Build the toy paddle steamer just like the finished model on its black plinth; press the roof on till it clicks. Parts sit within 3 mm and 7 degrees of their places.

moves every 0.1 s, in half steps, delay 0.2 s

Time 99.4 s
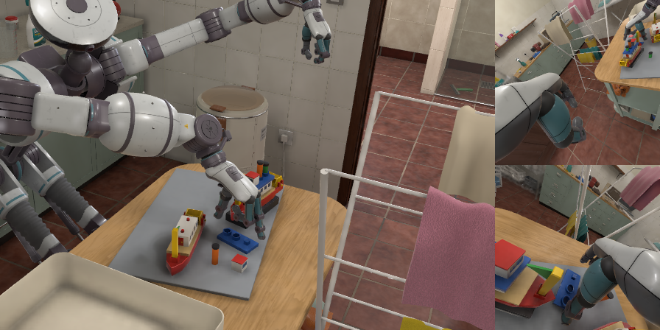C528 R508700554502600500578498437085t521486652i522628653m508555596e385614522 L564641714501600500451500587013t524465633i526419635m509446593e476639799

R500496500500492500500t500506501i499493501
R500494500500484500500t500509501i500490501
R500492498500476502500t500510501i500491500
R500490498500468502500t500510500i500493499
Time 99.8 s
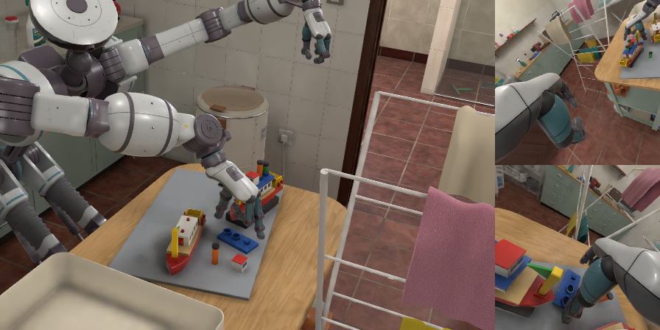C528 R508700554502600499579498439079t521489653i521623655m508555593e384614522 L564641714501600500451500587013t524465633i526419635m509446593e476639799

R500488500502462500500t500511500i500493499
R500490498502458500500t500510500i500492500e469520480
R500492496500456500500t500509499i500491496e473526480
R502500496500454500500t500509495i501490490
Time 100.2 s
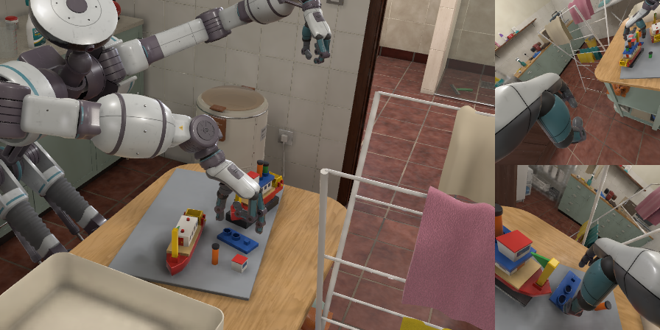C528 R508698554501600500591499459060t521503654i521611655m508555593e380616520 L564641714501600500451500587013t524465633i526419635m509446593e476639799

R502506496502456502500t501510488i500496494
R502508496502456502500t500503495i501497493
R502510498502456500500t500500498
R502510498502456500500t500501497i500499498
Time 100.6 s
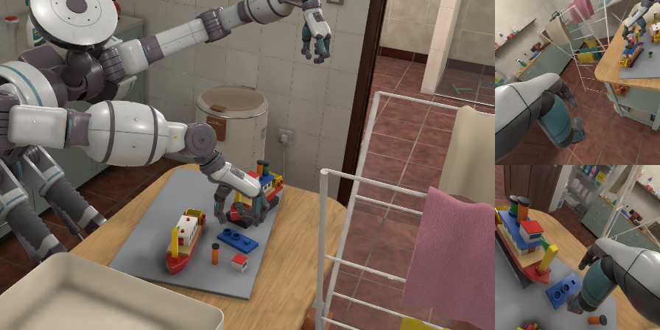C528 R508698553500600500600500491040t522516648i522599647m508555593e376620516 L564641714501600500451500587013t524465633i526419635m509446593e476639799

R500510498500456502500t498503496i500500499
R500512498500456502500t501502496
R502512500502456502500
R502512500502456502500e518550493
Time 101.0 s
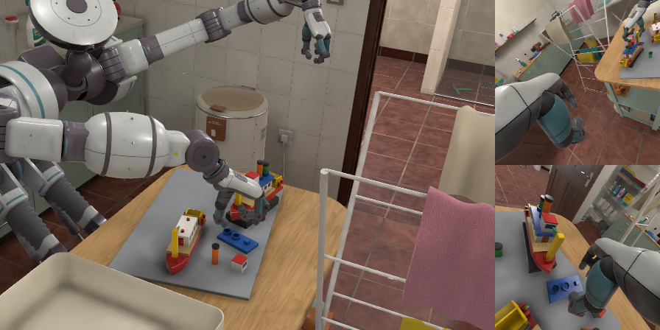C528 R508700553499600499597501524037t522519643i522598644m508555593e376627514 L564641714501600500451500587013t524465633i526419635m509446593e476639799

R500512500500456502500
R500514498500456502500
R500512500500458500500
R500512500500464500500
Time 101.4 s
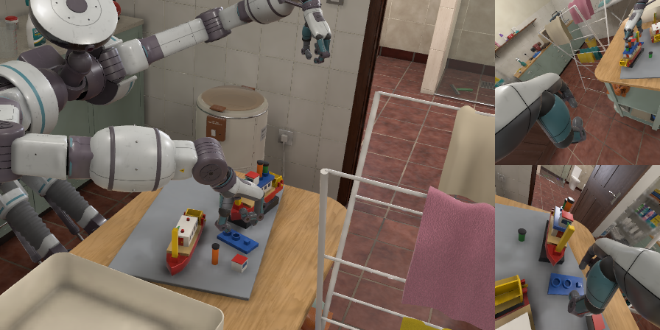C528 R508702553499600499584501554036t523519641i523597643m508555593e379636513 L564641714501600500451500587013t524465633i526419635m509446593e476639799

R500512500498470502500
R502510502498480502500
R502512500500490502500
R500510500
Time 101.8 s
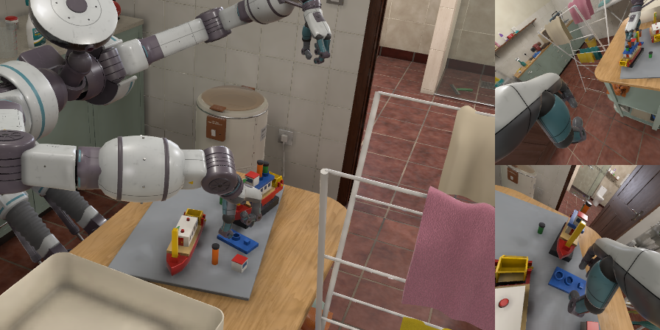C528 R508705553499600499566502575037t523519641i523597643m508555593e384642514 L564641714501600500451500587013t524465633i526419635m509446593e476639799

R498508500
R500504500
hold
hold
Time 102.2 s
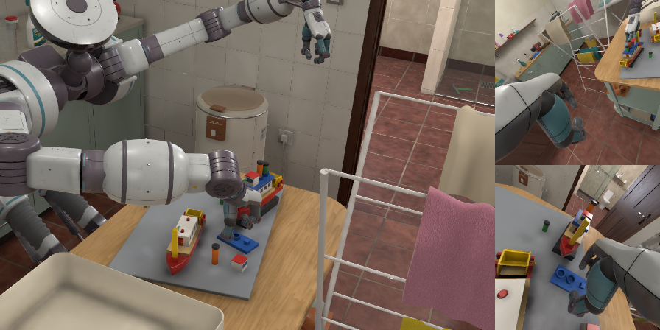C528 R508707553498600498563502578037t523519641i523597643m508555593e386643514 L564641714501600500451500587013t524465633i526419635m509446593e476639799

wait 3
R500502500
R500504502500498502500
R500508502
R500510500
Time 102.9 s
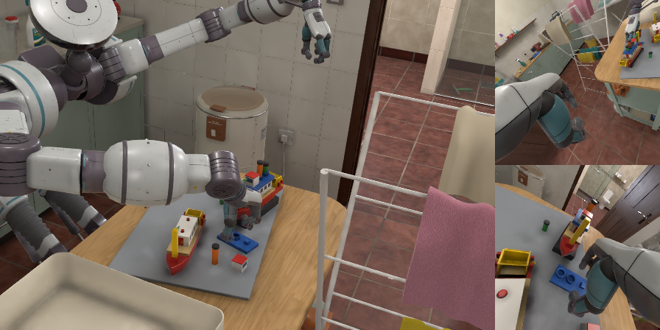C528 R508707553498600498563502578037t523519641i523597643m508555593e386643514 L564641714501600500451500587013t524465633i526419635m509446593e476639799

R500510500
R500510500
R500510500
R500510500
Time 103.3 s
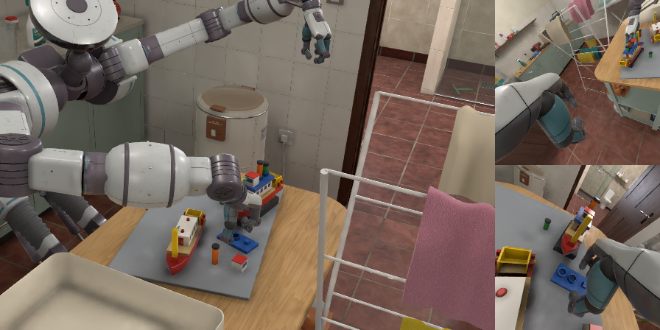C528 R508709553497600498562503578037t523519641i523597643m508555593e386644514 L564641714501600500451500587013t524465633i526419635m509446593e476639799

R500510500
R498510500
R498510500
R500508500
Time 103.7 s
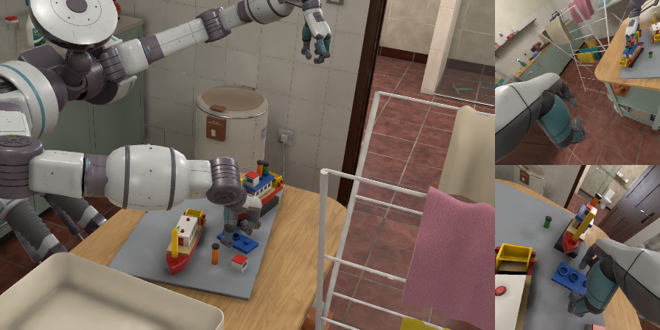C528 R508711553497600498562503578037t523519641i523597643m508555593e387645514 L564641714501600500451500587013t524465633i526419635m509446593e476639799

R502506500
R500506500
R500506500
R500500500
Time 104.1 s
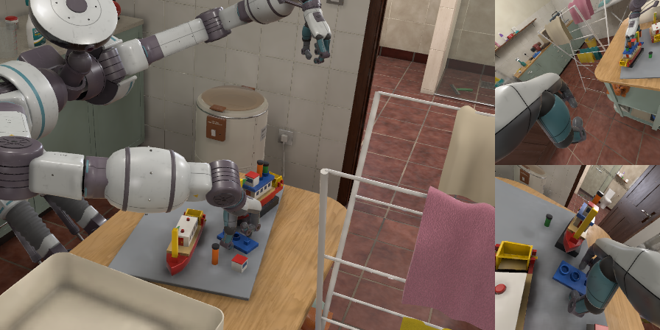C528 R508713553498600498562503578036t523519641i523597643m508555593e387645514 L564641714501600500451500587013t524465633i526419635m509446593e476639799

hold
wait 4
R500504500t500501498i500499498
R500506500t501504493i502496493
R500508500t501505492i502495492
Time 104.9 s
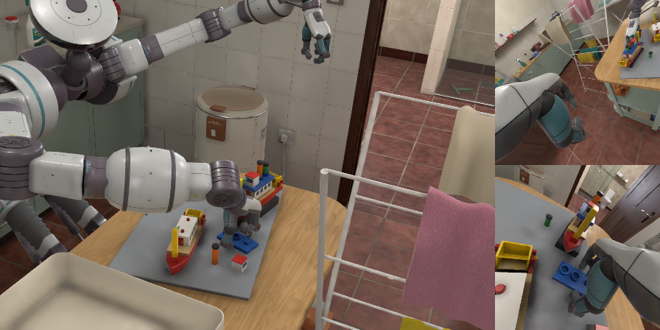C528 R508713553498600498562503578037t523519641i523597643m508555593e387645514 L564641714501600500451500587013t524465633i526419635m509446593e476639799

R500508500t501504495i501495495
R500508500t501503498i501495499
R500508500t500503499i500495500
Rt500498502i500499500
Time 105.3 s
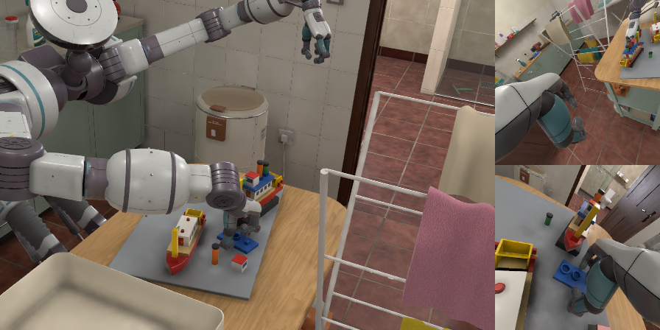C528 R508714553498600498562503578029t524524634i525592635m508555593e387646514 L564641714501600500451500587013t524465633i526419635m509446593e476639799

Rt500503501i501495498m500500498
Rt501509500i502490496m500499496
R498504498t501514498i502487496
Rm500500496
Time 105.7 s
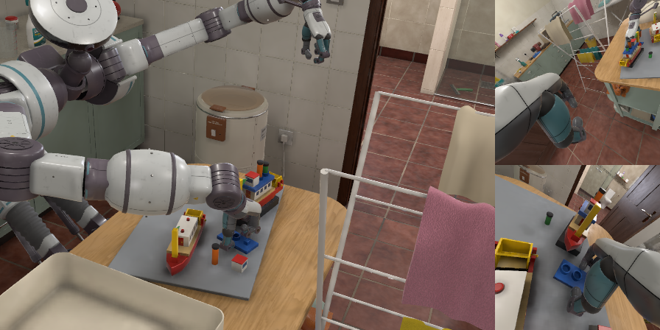C528 R508715553498600498562503578027t524525635i525589635m508555592e387646514 L564641714501600500451500587013t524465633i526419635m509446593e476639799

R498502498t501514494i502485496m500500496
R500492500m500500496
R496476500500504500500m501500496
R484452501500516500500m501500496
